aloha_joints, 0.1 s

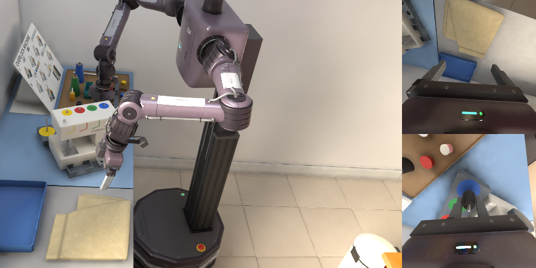R joints 78 50 -124 100 -35 -14 84, 418 -211 89, 13 16 -98, -77 64 0, 30. L joints 114 81 -120 103 -68 3 112, 479 408 319, 24 -10 -97, 1 99 -10, 110. Torso joints 871. Base. Camera 627 1388 1282, -33 -72 -61, -94 28 18
[1.996, 1.407, -2.103, 1.800, -1.180, 0.046, 1.960, 1.00, 1.354, 0.869, -2.172, 1.750, -0.614, -0.248, 1.462, 0.27, 0.871, 0.000, 0.000, 0.000]

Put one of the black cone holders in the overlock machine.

[1.995, 1.409, -2.103, 1.802, -1.178, 0.045, 1.960, 1.00, 1.309, 0.841, -2.178, 1.698, -0.568, -0.248, 1.443, 0.00, 0.872, 0.000, 0.000, 0.000]
